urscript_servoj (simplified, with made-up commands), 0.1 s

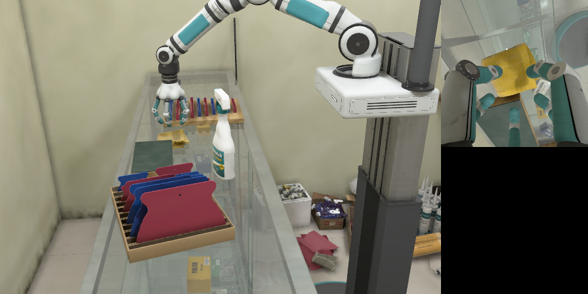R joints 20 57 72 0 50 -131, 676 -228 98, 0 0 -100, -35 94 0, 67, tips 0 -42 147, 39 -13 147, 24 33 146, -24 33 146, -40 -13 147. Torso joints 966. Base. Camera 588 1426 696, -5 -92 -40, -100 7 -2
servoj([0.3548, 0.9954, 1.2629, -0.0029, 0.8807, -2.2834])
rq_move(148)
set_thumb([0.000, -0.042, 0.147])
set_index([0.039, -0.013, 0.147])
set_middle([0.024, 0.033, 0.146])
set_ring([-0.024, 0.033, 0.146])
set_little([-0.040, -0.013, 0.147])
set_torso([0.966])
set_base([0.000, 0.000, 0.0000])

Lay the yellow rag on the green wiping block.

servoj([0.3478, 1.0505, 1.2301, 0.0018, 0.8617, -2.2791])
rq_move(147)
set_thumb([0.000, -0.041, 0.147])
set_index([0.040, -0.013, 0.147])
